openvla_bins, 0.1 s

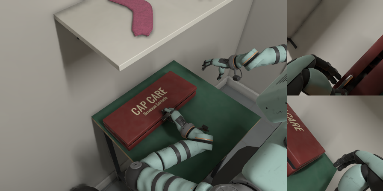R 315 -105 1100, -17 50 85, -78 -60 20, 69, tips 12 -2 104, 17 80 105, 3 81 105. L 103 87 1034, -49 -1 87, 46 84 27, 20, tips 13 -23 105, 18 -55 106, 3 -56 105. Base. Camera 919, -4 -64 -77

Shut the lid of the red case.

128 128 128 128 128 128 219 128 128 128 128 128 128 128 128 128 130 132 129 128 128 128 62 128 128 128 128 128 128 128 128 128 128 128 128
